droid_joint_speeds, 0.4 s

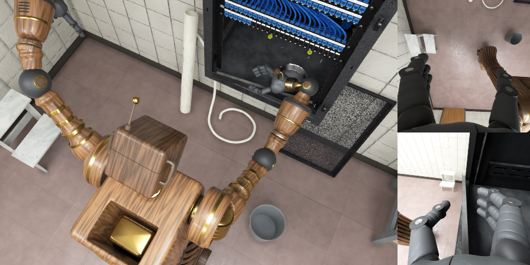R joints 63 9 57 80 -108 17, 693 -107 1373, -7 93 -36, 98 13 14, 53, tips 0 -36 145, 23 34 146, 0 34 147, -23 35 147. L joints -8 141 55 -41 109 -112, 424 602 1620, 0 0 -100, 0 -100 0, 126, tips 0 76 145, 23 -74 147, 0 -74 147, -23 -74 147. Torso joints 936. Camera -117 -316 2676, 34 22 -92, 48 -88 -3

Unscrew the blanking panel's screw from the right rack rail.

[-0.01, 0.00, 0.02, 0.00, 0.00, 0.01, 0.52, 0.000, -0.014, 0.005, 0.000, 0.027, 0.005, 0.000, 0.015, 0.002, 0.000, 0.023, 0.002, 0.01, -0.01, 0.01, -0.01, 0.00, 0.00, 0.00, 0.000, 0.000, 0.000, 0.000, 0.000, 0.000, 0.000, 0.000, 0.000, 0.000, 0.000, 0.000, 0.000]
